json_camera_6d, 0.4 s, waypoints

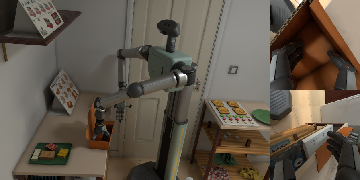R -126 247 1980, -4 93 -36, 0 -36 -93, 68, tips 0 -43 145, 23 42 146, 0 42 147, -23 42 147. L -254 373 1697, -8 89 44, -75 24 -61, 72, tips 0 46 145, 23 -44 147, 0 -44 147, -23 -44 147. Base. Camera 1972, 8 -89 -44
{"right": {"position": [-0.126, 0.247, 1.980], "rotation": [0.999, 0.036, -0.013, 0.000, -0.359, -0.933], "gripper": 0.068, "thumb": [0.000, -0.043, 0.145], "index": [0.023, 0.042, 0.146], "middle": [0.000, 0.042, 0.147], "ring": [-0.023, 0.042, 0.147]}, "left": {"position": [-0.254, 0.373, 1.697], "rotation": [0.654, 0.381, -0.654, -0.753, 0.242, -0.612], "gripper": 0.072, "thumb": [0.000, 0.046, 0.145], "index": [0.023, -0.044, 0.147], "middle": [0.000, -0.044, 0.147], "ring": [-0.023, -0.044, 0.147]}, "base": [0.000, 0.000, 0.000]}

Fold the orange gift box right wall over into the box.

{"right": {"position": [-0.112, 0.326, 2.010], "rotation": [0.932, 0.223, -0.285, -0.139, -0.505, -0.852], "gripper": 0.069, "thumb": [0.000, -0.043, 0.145], "index": [0.023, 0.042, 0.146], "middle": [0.000, 0.042, 0.146], "ring": [-0.023, 0.042, 0.147]}, "left": {"position": [-0.255, 0.387, 1.702], "rotation": [0.660, 0.381, -0.648, -0.746, 0.230, -0.624], "gripper": 0.074, "thumb": [0.000, 0.047, 0.146], "index": [0.023, -0.041, 0.147], "middle": [0.000, -0.044, 0.147], "ring": [-0.023, -0.042, 0.148]}, "base": [0.000, 0.000, 0.000]}
